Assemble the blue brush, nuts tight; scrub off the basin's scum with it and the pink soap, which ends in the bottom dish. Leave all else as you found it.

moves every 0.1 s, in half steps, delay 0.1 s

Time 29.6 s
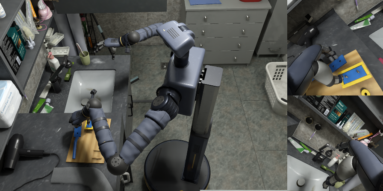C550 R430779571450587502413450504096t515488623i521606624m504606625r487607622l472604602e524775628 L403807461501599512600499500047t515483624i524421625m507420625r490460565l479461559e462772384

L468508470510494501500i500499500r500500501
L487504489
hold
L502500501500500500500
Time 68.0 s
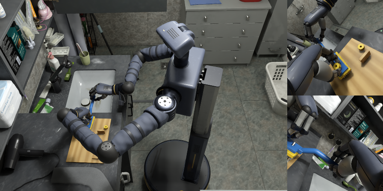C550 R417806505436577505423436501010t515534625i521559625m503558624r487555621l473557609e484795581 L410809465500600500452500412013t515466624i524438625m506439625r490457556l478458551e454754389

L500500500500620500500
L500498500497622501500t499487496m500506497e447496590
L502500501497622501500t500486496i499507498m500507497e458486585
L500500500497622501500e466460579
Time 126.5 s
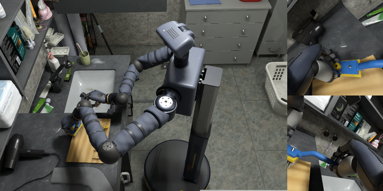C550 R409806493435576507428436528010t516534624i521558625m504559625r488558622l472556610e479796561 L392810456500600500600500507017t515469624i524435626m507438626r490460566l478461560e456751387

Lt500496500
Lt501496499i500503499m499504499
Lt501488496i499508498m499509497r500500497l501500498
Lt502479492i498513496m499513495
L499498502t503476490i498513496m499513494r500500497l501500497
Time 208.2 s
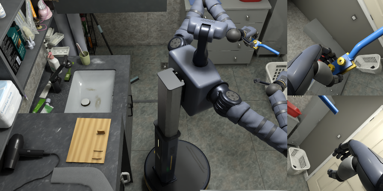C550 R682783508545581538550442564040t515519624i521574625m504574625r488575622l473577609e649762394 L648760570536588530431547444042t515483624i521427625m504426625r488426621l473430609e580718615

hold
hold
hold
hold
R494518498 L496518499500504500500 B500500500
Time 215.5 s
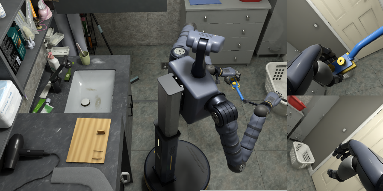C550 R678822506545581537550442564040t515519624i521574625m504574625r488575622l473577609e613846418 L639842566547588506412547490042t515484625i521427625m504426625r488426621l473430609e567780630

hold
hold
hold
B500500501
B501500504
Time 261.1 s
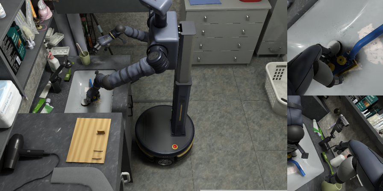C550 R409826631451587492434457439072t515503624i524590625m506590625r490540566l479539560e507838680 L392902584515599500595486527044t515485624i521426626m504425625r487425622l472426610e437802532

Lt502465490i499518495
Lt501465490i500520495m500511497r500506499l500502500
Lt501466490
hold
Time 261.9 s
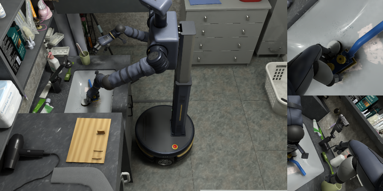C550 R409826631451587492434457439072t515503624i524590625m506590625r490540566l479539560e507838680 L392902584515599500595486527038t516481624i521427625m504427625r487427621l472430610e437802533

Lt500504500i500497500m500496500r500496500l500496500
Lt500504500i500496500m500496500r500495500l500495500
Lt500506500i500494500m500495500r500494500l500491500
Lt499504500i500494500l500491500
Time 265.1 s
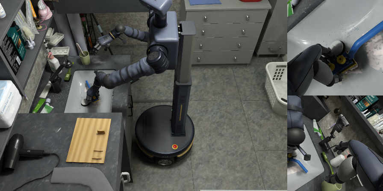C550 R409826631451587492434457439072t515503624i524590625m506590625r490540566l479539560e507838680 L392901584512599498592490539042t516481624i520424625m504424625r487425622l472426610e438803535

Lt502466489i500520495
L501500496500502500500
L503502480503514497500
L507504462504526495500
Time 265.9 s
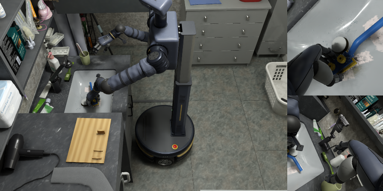C550 R409826631451587492434457439072t515503624i524590625m506590625r490540566l479539560e507838680 L394901574516599498598485514042t518481624i521424625m504425625r487426622l472428610e437800522

L509504493504520495500
L505506529503508497500
L502506554
L504506550
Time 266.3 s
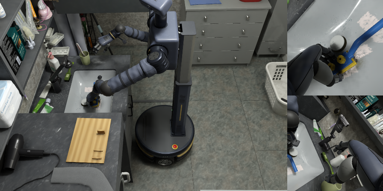C550 R409826631451587492434457439072t515503624i524590625m506590625r490540566l479539560e507838680 L394901574518598498598482502042t517482624i521425625m504425625r487426622l472428610e437798517

L506504508499500497500
L508504460
L507504432496500499500
L505504436
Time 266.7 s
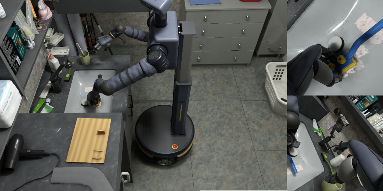C550 R409826632451587492434457439072t515503624i524590625m506590625r490540566l479539560e507838680 L395900574519598497598481501042t516482624i521425625m504425625r488426622l472428610e437799518

L506506483499498497500
L507508534501498496500
L508506567
L508506562501500496500
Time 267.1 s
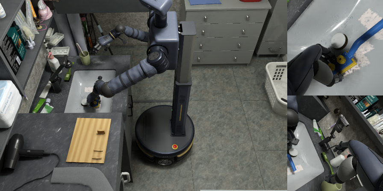C550 R409826631451587492434457439072t515503624i524590625m506590625r490540566l479539560e507838680 L396900573519598497598481502042t516482624i521425625m504425624r487426622l472428610e438799515

L509504518501500496500
L508504465
L506504434499500497500
L505504436497500497500
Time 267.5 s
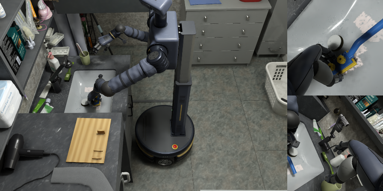C550 R409826632451587492434457439072t515503624i524590625m506590625r490540566l479539560e507838680 L397900573521598497598479502042t516482624i521425625m504425624r488426622l472428610e438800517

L506506483499498497500
L505508534
L505508563501500496500
L506506561503500497500t499465489i500519496m500509498
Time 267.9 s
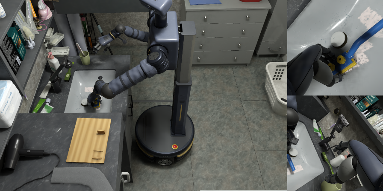C550 R409826631451587492434457439072t515503624i524590625m506590625r490540566l479539560e507838680 L397900572521598497598479502042t516482624i521425625m504425624r487426622l472428610e439800514

L507504515501500498500
L506504466
L503506437498500499500
L502506439
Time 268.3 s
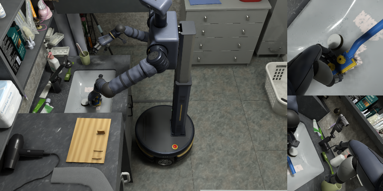C550 R409826632451587492434457439072t515503624i524590625m506590625r490540566l479539560e507838680 L398900573522598497598478502042t516482624i521425625m504425625r488425622l472428610e439801516

L503506484
L501508532
L503508563501500496500
L504506561
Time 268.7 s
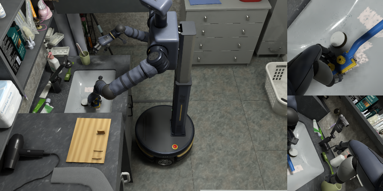C550 R409826631451587492434457439072t515503624i524590625m506590625r490540566l479539560e507838680 L397900572521598497598479502042t515482624i521425625m503425625r487425622l472428610e439801513

L503506516
L503506467500500500500
L501506437497498501500
L500504439
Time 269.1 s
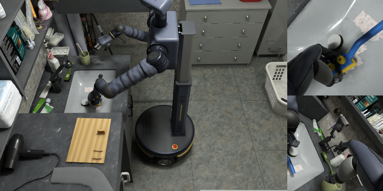C550 R409826632451587492434457439072t515503624i524590625m506590625r490540566l479539560e507838680 L398900573522598497598478502042t515482624i521425625m503425625r487425622l472428610e439802515

L499506485
L498508535500500500500
L498508567503500499500
L499506563503500499500
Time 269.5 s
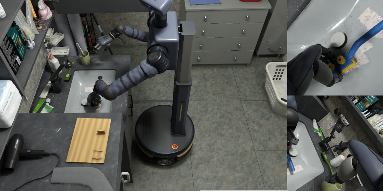C550 R409826631451587492434457439072t515503624i524590625m506590625r490540566l479539560e507838680 L397900573521598497598479502042t515482624i521425625m503425625r487425622l472428610e440802513

L501506515
L500504464499500502500
L498504434497498501500
L498504434497498501500
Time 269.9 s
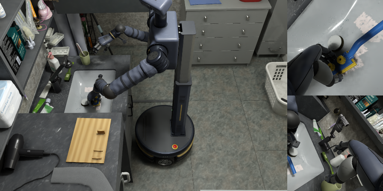C550 R409826632451587492434457439072t515503624i524590625m506590625r490540566l479539560e507838680 L396900573520598497598480502042t515482624i521425625m503425625r487425622l472428610e440804515

L498506457
L502506484498500499500t501466490r500507498
L501506496
hold
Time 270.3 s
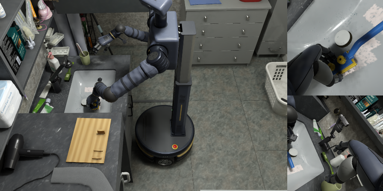C550 R409826632451587492434457439072t515503624i524590625m506590625r490540566l479539560e507838680 L396900566519598496598481502042t515482624i521425625m503425625r487425622l472428610e442803509

L500506494
L492506470497506503500
L482508443494510506500
L476506430491514507500
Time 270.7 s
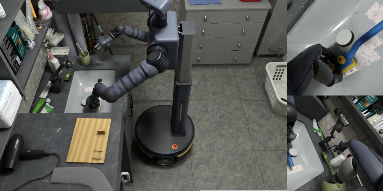C550 R409826632451587492434457439072t515503624i524590625m506590625r490540566l479539560e507838680 L394900563517598494599483499042t515482624i521425625m503425625r487426621l472428610e442802508

L476504434491514507500
L484508467497508503500
L493510508503502499500
L500510532505500498500t501464489m501508498r500505499
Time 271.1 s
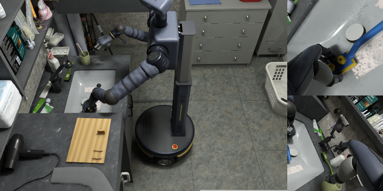C550 R409826631451587492434457439072t515503624i524590625m506590625r490540566l479539560e507838680 L390900554513599490599487492042t515482624i521425625m503425625r487426621l472428610e443800502

L500510536505500498500
L503506510501498498500
L505504480496498501500
L504504463493500502500
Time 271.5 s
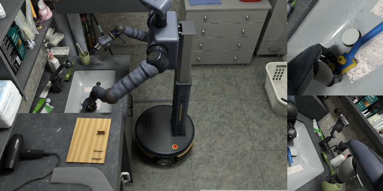C550 R409826632451587492434457439072t515503624i524590625m506590625r490540566l479539560e507838680 L390900558513599491599486492042t515482624i521425625m504425625r487425621l472428610e443801505

L502504463495500502500
L500508489500500500500
L497510516503500499500
L495512532505502498500
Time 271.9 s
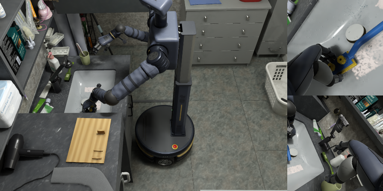C550 R409826631451587492434457439072t515503624i524590625m506590625r490540566l479539560e507838680 L389900554512599490599487492042t515482624i521425625m504425625r487426621l472428610e444801502

L496510535505502498500
L498506512500502500500
L498504482496504501500
L496502463493504502500
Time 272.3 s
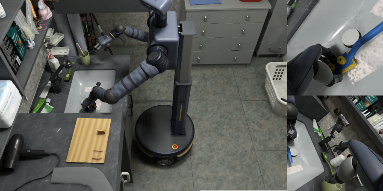C550 R409826632451587492434457439072t515503624i524590625m506590625r490540566l479539560e507838680 L388900558512599491599487489042t515482624i521425625m504425625r487425621l472428610e443802505

L496504463495504502500
L495508490499504502500
L494510517504504499500
L495510532506504500500
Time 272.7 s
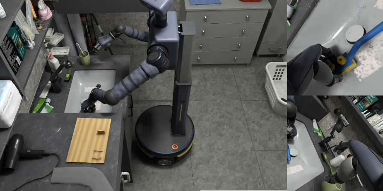C550 R409826631451587492434457439072t515503624i524590625m506590625r490540566l479539560e507838680 L387900554510599488598488486042t515482624i521425625m504425625r487425621l472428610e444801502

L494510534506504500500
L497506509501504498500
L498502482496504501500
L495502465491504501500
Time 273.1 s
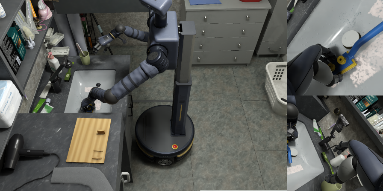C550 R409826632451587492434457439072t515503624i524590625m506590625r490540566l479539560e507838680 L386900558510599490598488483042t515482624i521425625m504425625r487425621l472428610e443802505

L494504464491504501500
L495506490498504499500
L495510513504504499500
L496510518t503464489r501505499
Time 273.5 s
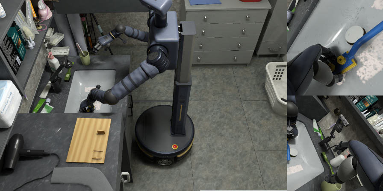C550 R409826631451587492434457439072t515503624i524590625m506590625r490540566l479539560e507838680 L385900554509599487597489480042t515482624i521425625m504425625r487425621l472428610e443801503

hold
hold
hold
L502508511502502501500
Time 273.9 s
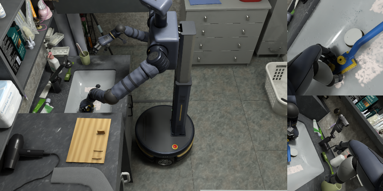C550 R409826631451587492434457439072t515503624i524590625m506590625r490540566l479539560e507838680 L384900555509599488597489479042t515482624i521425625m504425625r487425621l472428610e443802504

L501510528506504500500
L498508525504506499500
L497504497498506499500
L497502473494504500500
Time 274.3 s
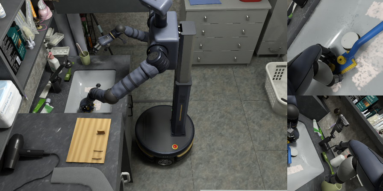C550 R409826632451587492434457439072t515503624i524590625m506590625r490540566l479539560e507838680 L384901559508599490596490475042t516482624i521425625m504425625r487425621l472428610e443803505

L494502462491504501500
L494504475
L495508502500504500500
L495512526506504500500
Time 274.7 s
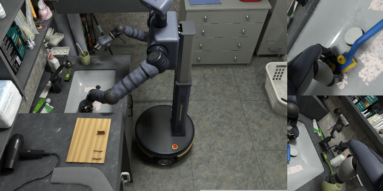C550 R409826631451587492434457439072t515503624i524590625m506590625r490540566l479539560e507838680 L383900554507599486596490473042t517482624i521425625m504425625r487426621l472428610e443801503

L496512537508504501500
L496508524504504499500
L496504494498504499500
L495502473492502499500
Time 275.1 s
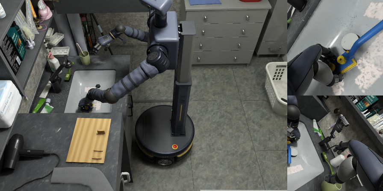C550 R409826632451587492434457439072t515503624i524590625m506590625r490540566l479539560e507838680 L382901559506599490595491469042t517482624i521425625m504425625r487426621l472428610e443802506

L492502461489502500500
hold
L499510502500500500500
L500512525506500500500t500465489m500509498
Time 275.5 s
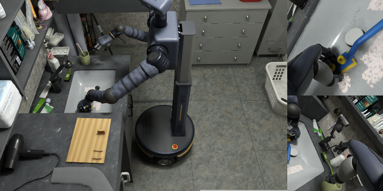C550 R409826632451587492434457439072t515503624i524590625m506590625r490540566l479539560e507838680 L380900554505599485594490468042t517482624i521425625m504425625r487426621l472428610e442801505

L502512537509500499500
L503508522
L502504494498500499500
L501502473492500499500
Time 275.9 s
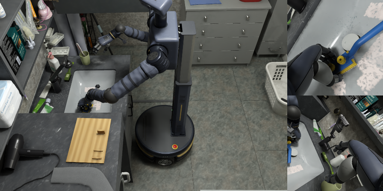C550 R409826632451587492434457439072t515503624i524590625m506590625r490540566l479539560e507838680 L380901559505599489594492467042t516482624i521425625m504425625r487425621l472428610e443803507

L501502460490498499500
L500506475
L501510503501500498500
L502512524506500500500
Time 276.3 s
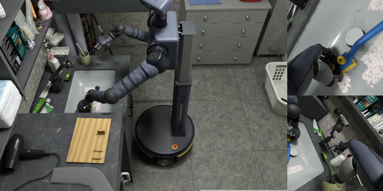C550 R409826631451587492434457439072t515503624i524590625m506590625r490540566l479539560e507838680 L380900554505599485594490468042t515482624i521425625m504425625r487425621l472428610e443802505

L502512537509500499500
L502508524
L504504495498500499500
L504502472492498499500
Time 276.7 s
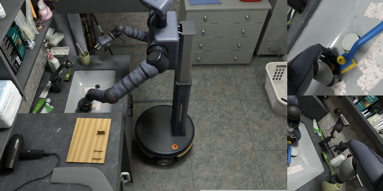C550 R409826632451587492434457439072t515503624i524590625m506590625r490540566l479539560e507838680 L380901559505599489594492467042t515482624i521425625m504425625r487425621l472428610e443803507

L501502462490498499500
L500504468492498497500
hold
L501506490
